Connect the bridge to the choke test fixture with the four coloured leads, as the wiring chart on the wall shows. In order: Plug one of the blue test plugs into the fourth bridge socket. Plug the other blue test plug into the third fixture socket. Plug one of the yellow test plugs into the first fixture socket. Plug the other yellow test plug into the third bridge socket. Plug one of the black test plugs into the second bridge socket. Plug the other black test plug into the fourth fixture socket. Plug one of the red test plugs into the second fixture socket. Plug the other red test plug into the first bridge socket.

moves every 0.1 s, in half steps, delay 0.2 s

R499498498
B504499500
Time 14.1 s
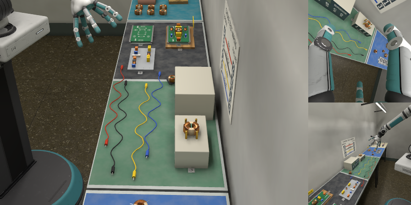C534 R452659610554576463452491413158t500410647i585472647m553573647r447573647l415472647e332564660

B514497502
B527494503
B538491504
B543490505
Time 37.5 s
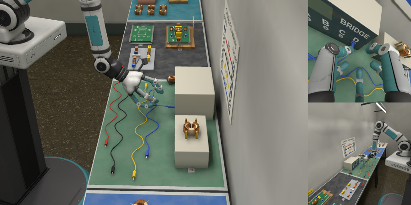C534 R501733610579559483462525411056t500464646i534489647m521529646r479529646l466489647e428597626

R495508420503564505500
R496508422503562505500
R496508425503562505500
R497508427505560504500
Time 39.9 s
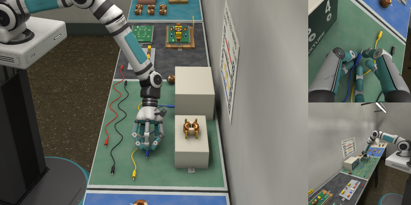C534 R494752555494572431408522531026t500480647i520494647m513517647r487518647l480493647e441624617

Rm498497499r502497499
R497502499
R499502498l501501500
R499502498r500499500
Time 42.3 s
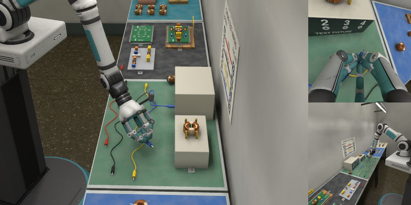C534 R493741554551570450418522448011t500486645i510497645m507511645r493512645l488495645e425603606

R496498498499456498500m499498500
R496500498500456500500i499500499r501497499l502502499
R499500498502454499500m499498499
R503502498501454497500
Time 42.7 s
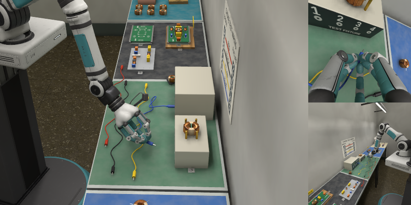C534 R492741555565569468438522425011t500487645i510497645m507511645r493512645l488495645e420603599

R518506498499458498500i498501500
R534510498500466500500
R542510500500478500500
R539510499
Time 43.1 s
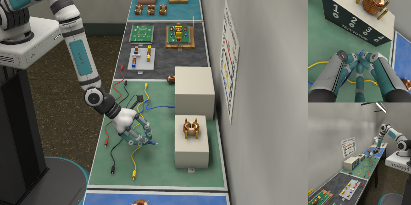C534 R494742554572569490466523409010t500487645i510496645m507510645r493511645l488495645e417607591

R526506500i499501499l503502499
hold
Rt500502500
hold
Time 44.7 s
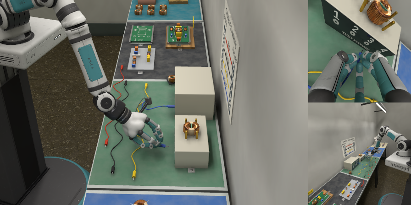C534 R503744555572569497474523406013t500486647i513496647m508511647r491511648l486495647e420612590

Rr501499498l501502499
hold
hold
hold
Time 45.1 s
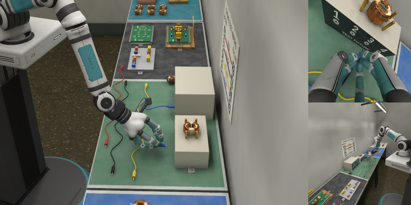C534 R503744555572569497474523406012t500486647i513496647m508511647r492511647l486496647e420612590

Rr499498499
R500498500501498497500
R503496501501496490500
R504494500499494484500r500498500
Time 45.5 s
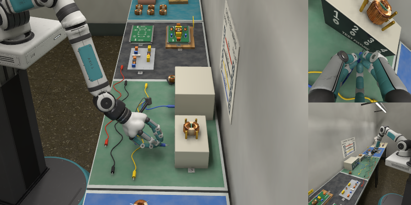C534 R503744555572569497474523406012t500486647i513496647m508511647r492512646l487496647e420612590

R506492499498494482500
R508492497499496487500
R509496499499498491500
R511496498
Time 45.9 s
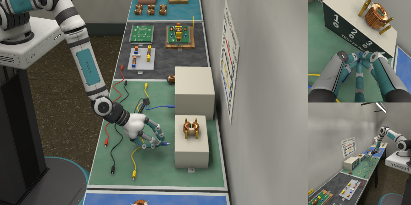C534 R504743554579562500480525405013t500486647i513496647m508511647r492512647l487496647e419615588

R510498501
R510498501
R510498501
R509498499l501501499
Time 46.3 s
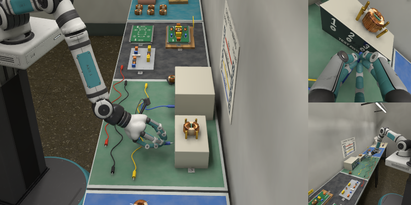C534 R507743554581558500482525405012t500486647i513496647m508511647r492511647l487496647e420617587

R507496500
hold
Rr503497498l504501498
Rr504497498l505501498
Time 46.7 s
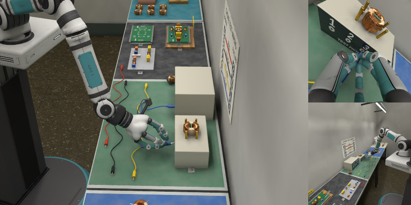C534 R508743554581559500482525405014t500486647i513496647m508511647r490512648l484496647e421617588

Rl506501498
Rr505497497
Rl507501497
Rr504496497
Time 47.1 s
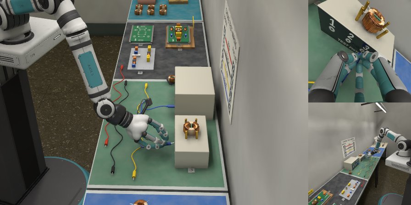C534 R508743554581559500482525405014t500486647i513496647m508511647r490513648l484496648e421617588

Rr502496498l508501497
Rr499500501l503500499
Rl498500501
Rr498501501
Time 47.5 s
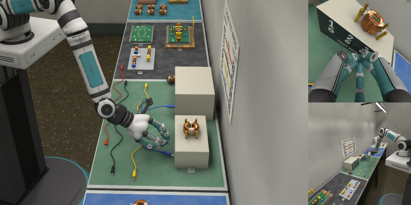C534 R509743554581559500482525405011t500486647i513496647m508511647r494510645l489496645e421617588

hold
R494498501
R489498502
R484498501l499500500
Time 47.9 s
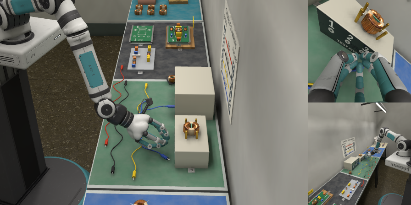C534 R509743554581559500482525405012t500486647i513496647m508511647r492511646l488496646e421617588

R481500500
R484504501
R488506500
R493504500
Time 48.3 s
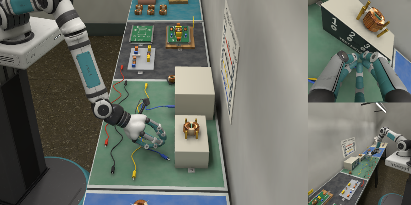C534 R506743554581558500482525405012t500486647i513496647m508511647r492511646l487496646e420616587

R496500500
hold
hold
hold
R501498497501508502500t500497500i504499499m502503499r498503500l496499500
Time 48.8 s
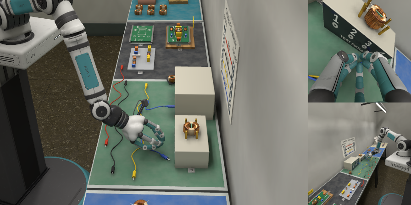C534 R505744554581559500482525405012t500486647i513496647m508511647r492511646l487496646e420617587

R503498493500516504500t500493500i507498499m504506499r496506500l493498500
R504498491500520507500t500490500i510497500m506508500r494509500l490497500
R504498491500524507500t500489500i511496501m507509501r493510501l489496501
R504498491501526509500t500489500i511496501m507510501r493510501l489496501
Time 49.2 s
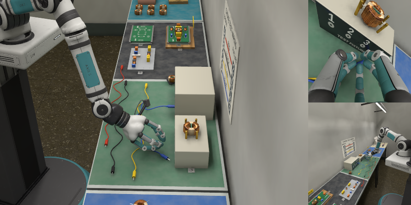C534 R505744553580560494474525407021t500481647i517495646m511515646r489514646l482495646e420616588

R504500491501526509500t500489500i511496500m507510500r493510500l489496500
R505500490503524508500t500492500i509497500r495507500l492497500
R505498490503524508500
R505498490503526508500
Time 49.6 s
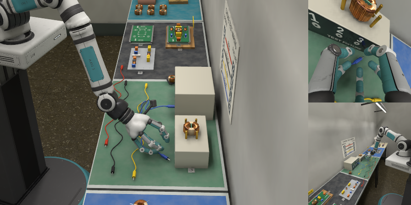C534 R506745550573565481456524414049t500467647i530490647m519526647r481526647l470490647e423614592

R504498491503526508500m501501500
R504498491503522508500
R504498491501518506500
R501498494502512503500
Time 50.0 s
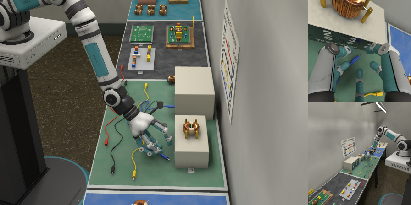C534 R507745547564570469439523424055t500464647i534489647m521529646r479529647l466489647e425613596

hold
hold
hold
hold
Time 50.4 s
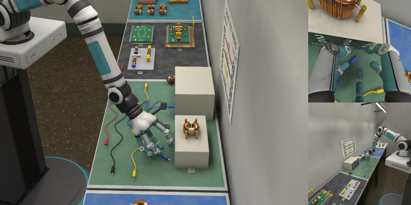C534 R508745546560572466433522429056t500464647i534489647m521529646r479529647l466489647e426613598

hold
R499500503499504498500t500504500i496501500m498497500r502497500l504501500
R499504506499510498500t500505500i495502500m496495500r503495500l505502500
R498508508500516500500t500505500i495502500m497496500r503495500l505502500
R500508507498518501500t500505500i495502500m497496500r503495500l505502500
R500508507498518501500t500505500i495502500m497496500r503496500l505502500
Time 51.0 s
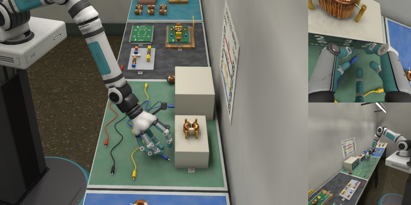C534 R508746547560571463431522431050t500467647i532490647m519527647r481527647l469490647e427613599

R497508507500518500500t500504499i494502498m496495498r504495498l506502498
R497508507500518500500t500513494i482506491m489485491r512484491l518506491
R499508506500518500500t500501499i498501499m499499499r502498499l502501499
R499508506500514500500t500505498i492502497m496494498r505494497l508502497
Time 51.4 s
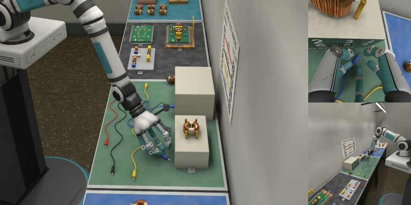C534 R508748548554572456422521441037t500473646i526492647m516522646r484521647l475492646e430614602

R498508504t500494503i508497504m505507504r494508504l491497504
R497508499m504505503
R497508499
R497510499
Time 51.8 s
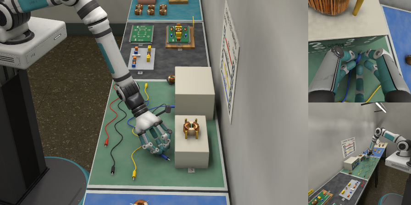C534 R508750549549572451417521449023t500478644i518494643m511516643r490515643l483494643e432616604

R497510499l499500501
R497508499
R497512499r498501501
R499498498l496500502
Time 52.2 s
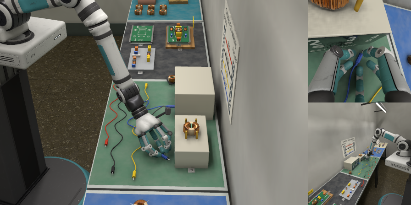C534 R507752549549572451417521448035t500474646i524492646m515521646r486520646l477492645e433618604

Rr495502502
Rr495502502l495501502
Rr496502502l495501501
Rl495501501
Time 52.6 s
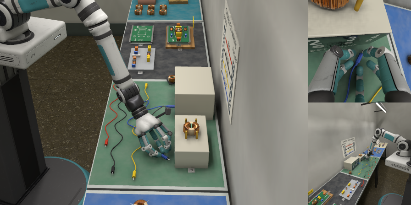C534 R508752549549572451417521449035t500474646i525492646m515521646r486520646l478492646e433618604

Rr496503502l495500501
R497502499500502500500t500502500i498501500m499499500r500499501l501501501
R497508499500504500500t500506501i495502501m497496501r503496501l505502501
R499510498500504500500t500509500i492503500m495493500r505493500l509503500
R499508498t500508500i490503500m494492500r502496500l503502500
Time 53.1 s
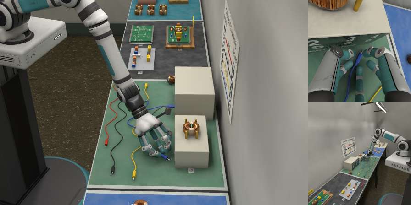C534 R507752549548572450416521449033t500475646i524492646m515520646r486519646l478492646e433618604

R499506498t500505500i494502500m497496500r501496501l503502501
R500504500t500502500m498498500r499499501l500502501
R500504500t500504498i495501497m497496497r501496499l503503499
Ri496501497
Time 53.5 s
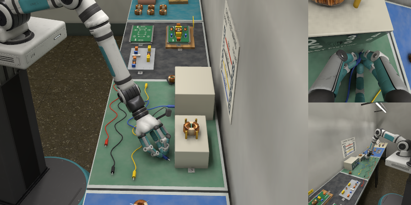C534 R507753549548572449416521451016t500484647i515495647m510513647r492513646l486494646e433619604

Ri496501498r500496499l502502499
R497502499r500497499
R497494499
R497476499
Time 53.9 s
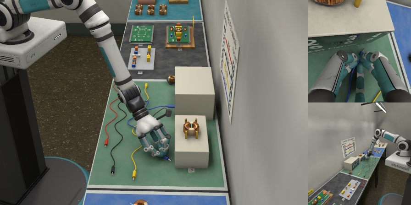C534 R508754549548572449416521451011t500486645i511496645m508511645r494512645l488494645e434620604

R496458500499498498500
R489444502499490498500
R483450503498482497500
R479466504498476497500
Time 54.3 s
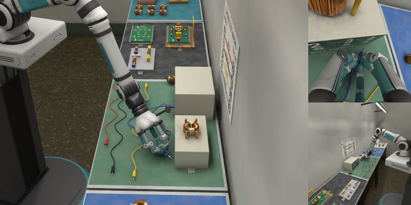C534 R507748549549571450417521449011t500487645i511496645m508511645r494512645l488494645e432616605

R474480504498470497500
R471486506497468495500
R469492507496464493500
R469498510497460492500
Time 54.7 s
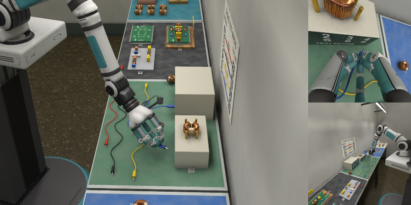C534 R503741550559569459429522434011t500487645i511496645m508511645r494512645l488494645e426608602

R469500510497458492500
R470502509497454492500
R482506509499454494500
R504510507500460493500
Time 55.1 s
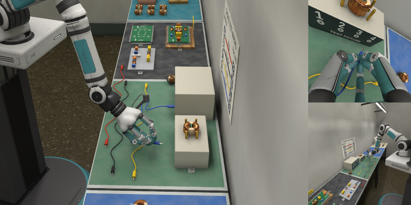C534 R497741553573565477452523415011t500487645i511496645m508511645r494512645l488494645e420607595

R525512506500472496500
R533512503499486498500
R530508503
R514502500
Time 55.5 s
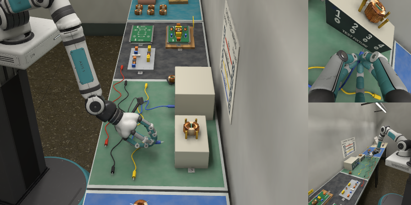C534 R499743554579562496476524406011t500487645i511496645m508511645r494512645l488494645e418612588

hold
hold
hold
hold
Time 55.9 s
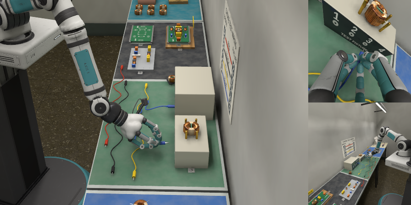C534 R502744554579562496477524406011t500487645i511496645m508511645r494512645l488494645e419614588

R510498501501500513500
R519496500502498527500
R523494500501498525500
R521496499501500516500
R516496499
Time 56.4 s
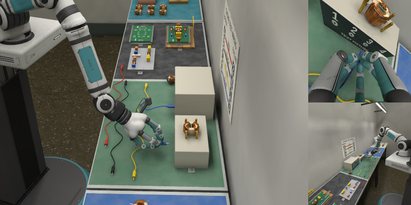C534 R504744554572569498475523406011t500487645i511496645m508511645r494512645l488494645e420613590

R513498499
R512498500
R508498502
R504496500
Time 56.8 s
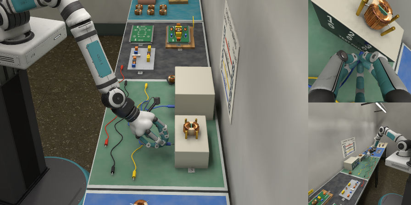C534 R509744554567574498473521406011t500487645i511496645m508511645r494512645l488494645e422613592

Rl502502499
R500498500500500500500
hold
R501498502
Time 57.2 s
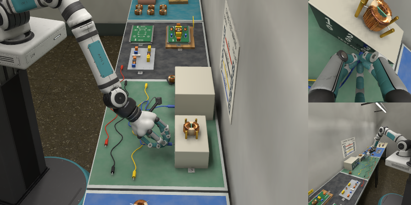C534 R510744554567574498473521406011t500487645i511496645m508511645r493512645l487494645e423614592

hold
R504496500
R509496499
R512498500
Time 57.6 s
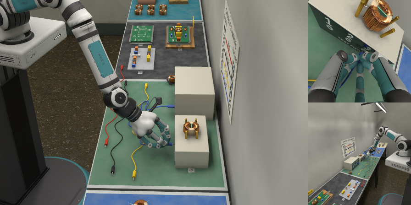C534 R510744554567574498473521406011t500487645i511496645m508511644r493512646l487494645e423614592

R510498501
R508498502t500501500
hold
hold
